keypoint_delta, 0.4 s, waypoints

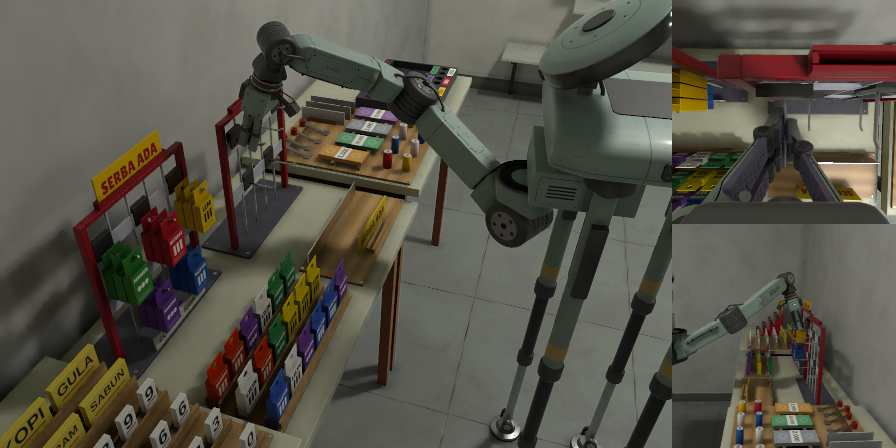R -195 661 1222, -31 94 12, 34 0 94, 3. Base. Camera 1729, 0 59 81, 100 0 0

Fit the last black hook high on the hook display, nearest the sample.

R491503504502500505499500496 B500500500
